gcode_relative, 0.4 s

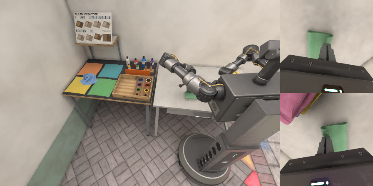R 399 -18 842, 27 8 -96, -96 15 -25, 3. L 420 204 847, 22 -16 -96, 96 -11 24, 4. Base. Camera -486 644 1855, 67 3 -74, -2 -100 -6

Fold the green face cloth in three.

T1 G91 G1 X-15.9 Y2.2 Z-9.9 A-0.6 B-3.5 C0.0 S3.6
T2 G91 G1 X-18.1 Y2.1 Z-11.6 A-0.5 B-3.6 C0.5 S0.6
